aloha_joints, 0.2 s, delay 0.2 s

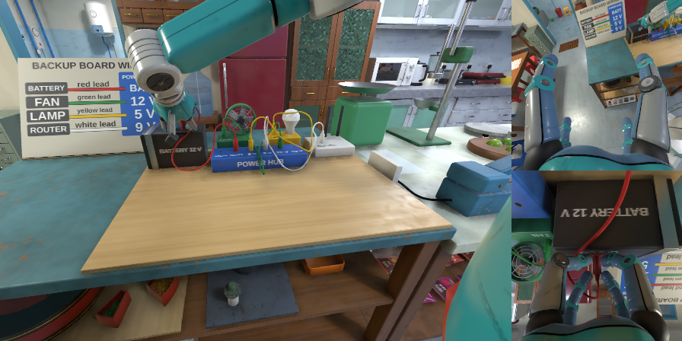R joints 83 44 -95 79 41 -72 62, 659 -303 125, 63 -44 -64, 77 31 56, 23, tips 0 -19 121, 16 0 121, 0 18 121, -19 0 121. L joints 5 75 51 131 -74 81 -51, 341 368 429, 72 -48 -50, -29 -86 42, 126, tips 0 73 123, 73 0 123, 0 -73 123, -73 0 123. Torso joints 469. Base. Head -44 28. Camera 142 -63 270, 64 -61 -47, -69 -72 0
[0.083, 1.301, 0.886, 2.295, -1.295, 1.414, -0.882, 1.00, 0.000, 0.073, 0.123, 0.073, 0.000, 0.123, 0.000, -0.073, 0.123, -0.073, 0.000, 0.123, 1.443, 0.761, -1.657, 1.386, 0.718, -1.260, 1.084, 0.19, 0.000, -0.019, 0.121, 0.016, 0.000, 0.121, 0.000, 0.018, 0.121, -0.019, 0.000, 0.121, 0.469, 0.000, 0.000, 0.000, -0.767, 0.489]

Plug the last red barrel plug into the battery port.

[0.083, 1.301, 0.887, 2.295, -1.295, 1.414, -0.882, 1.00, 0.000, 0.073, 0.123, 0.073, 0.000, 0.123, 0.000, -0.073, 0.123, -0.073, 0.000, 0.123, 1.460, 0.782, -1.644, 1.526, 0.712, -1.362, 1.149, 0.27, 0.000, -0.023, 0.123, 0.024, 0.000, 0.124, 0.000, 0.023, 0.123, -0.024, 0.000, 0.123, 0.469, 0.000, 0.000, 0.000, -0.764, 0.488]
